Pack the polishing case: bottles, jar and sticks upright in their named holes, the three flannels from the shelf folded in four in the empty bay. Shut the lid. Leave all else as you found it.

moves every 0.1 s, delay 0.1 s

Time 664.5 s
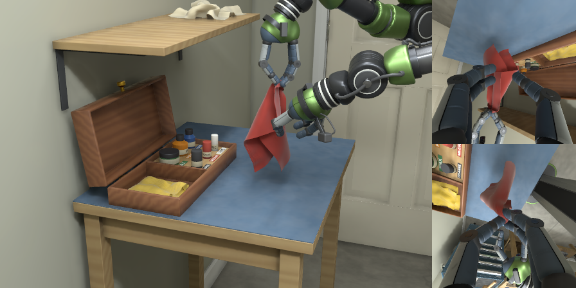C519 R532569565501599489599501510000t500494645i512504649m488507647e623541608 L536590536475568569406500466028t500523645i512478647m488478647e641517478

hold
hold
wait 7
L499500504499501500500
L497500508
L495501513499502500500
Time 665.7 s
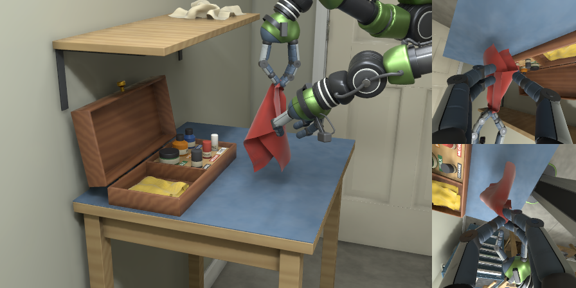C519 R532569565501599489599501510000t500494645i512504649m488507647e623541608 L536590537476569569406500467028t500523645i512478647m488478647e640517476

L493501516499502500500
L492500518499503500500
L493500518499503500500
L494500519500504500500
L496501520500504500500
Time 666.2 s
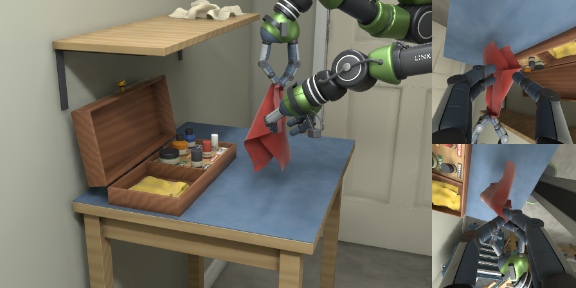C519 R532569565501599489599500510000t500494645i512504649m488507647e623541608 L533591544479569569404500471028t500523645i512478647m488478647e630522468

L498501520500504500500
L499500520499504500500
L500500518499504500500
L501500517500504500500
L502500514500503500500
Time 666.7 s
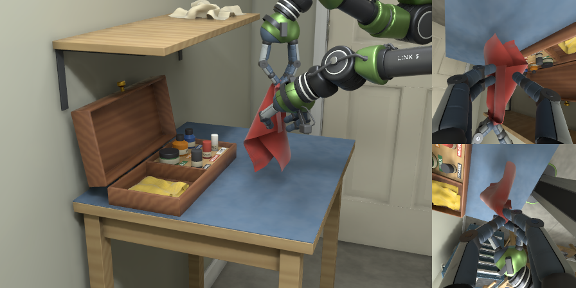C519 R532569565501599489599500510000t500494645i512504649m488507647e623541608 L532591552484570570403500477028t500523645i512478647m488478647e621525464

L501500511500502500500
L501500507500502500500
hold
hold
hold
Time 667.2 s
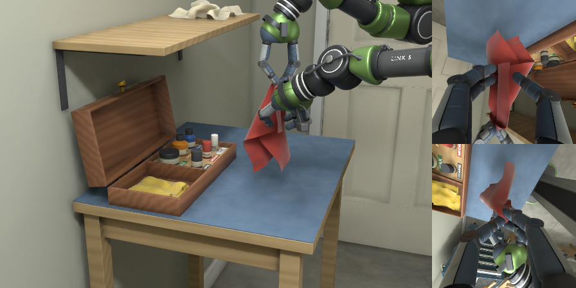C519 R532569565501599489599500510000t500494645i512504649m488507647e623541608 L532591555485570570402500480028t500523645i512478647m488478647e618526464

hold
hold
hold
hold
hold
hold
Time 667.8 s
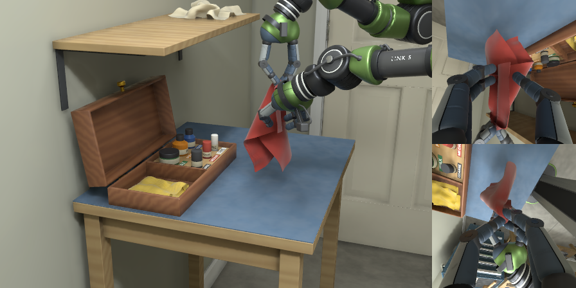C519 R532569565501599489599500510000t500494645i512504649m488507647e623541608 L532591555485570570402500480028t500523645i512478647m488478647e618526464

Lt500497500i500503500m500504500
Lt500495500i500505500m500505500
Lt500495500i500505500m500505500
Lt500495500i500505500m500505500
Lt500495500i500505500m500505500
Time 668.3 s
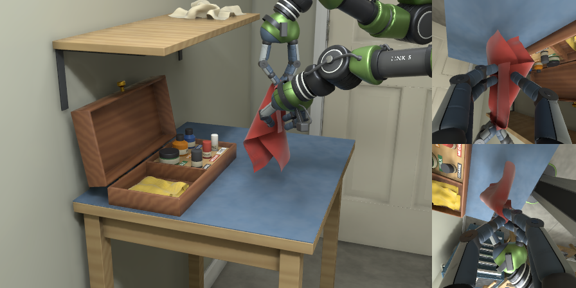C519 R532569565501599489599500510000t500494645i512504649m488507647e623541608 L532591555485570570402500480018t500518645i512483647m488483647e618526464

Lt500495500i500505500m500505500
Lt500495500i500505500m500506500
Lt500495500i500505500m500506500
Lt500495500i500505500m500506500
Lt500495500i500505500m500506500
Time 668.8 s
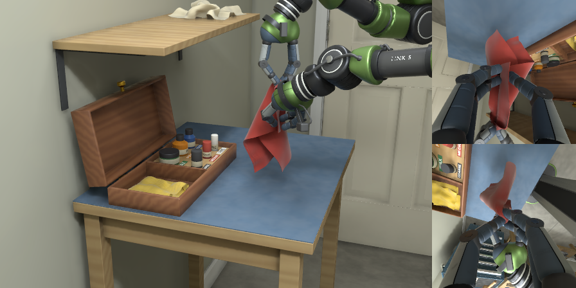C519 R532569565501599489599500510000t500494645i512504649m488507647e623541608 L532591555485570570402500480003t500511646i512490647m488491647e618526464

Lt500495500i500506500m500506500
Lt500495500i500506500m500506500
Lt500494499i500506499m500506499
Lt500494497i500505498m500506497
Lt500483491i500514493m500515492
